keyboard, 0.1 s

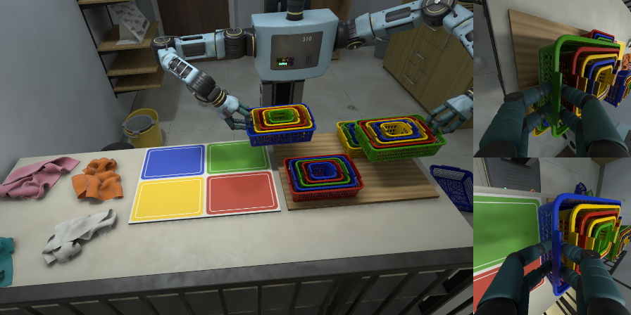R 2 630 828, 62 78 4, 78 -62 5, 0, tips 19 -5 129, 19 8 131, -19 8 131, -19 -4 129. L 636 629 754, -60 80 -5, -80 -60 -5, 0, tips 19 7 130, 19 -5 129, -19 -5 130, -19 7 131. Base. Camera 806, -4 70 72, 100 5 0

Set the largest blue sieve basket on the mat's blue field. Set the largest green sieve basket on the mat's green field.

R> a2 L> a2 f1 w22 index 0 -1 2 middle 0 -2 2
